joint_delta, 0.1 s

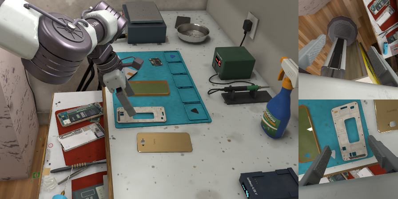R joints 37 46 -48 84 -70 -56 152, 522 -404 115, 28 -32 -91, -75 -66 0, 88. L joints 121 1 -89 128 -71 24 -139, 307 -31 448, 0 0 -100, 0 -100 0, 104. Torso joints 811. Camera -53 -856 676, 66 45 -60, 59 -81 5

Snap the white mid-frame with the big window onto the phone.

R494506482452595526413500 L500501500501500500500500
